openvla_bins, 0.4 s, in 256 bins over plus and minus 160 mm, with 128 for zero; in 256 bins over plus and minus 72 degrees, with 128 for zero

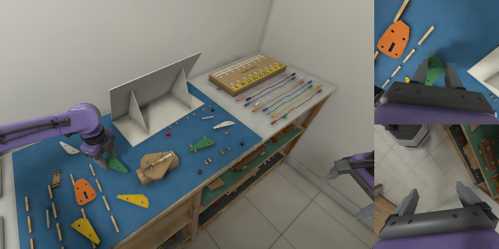R 419 183 485, 0 70 72, -16 -71 69, 94. L -283 125 658, 0 69 72, 34 -68 65, 42. Base. Camera 623, 0 -69 -72

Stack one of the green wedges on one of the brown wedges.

128 128 128 128 128 128 255 144 101 100 128 127 127 89 128 128 128
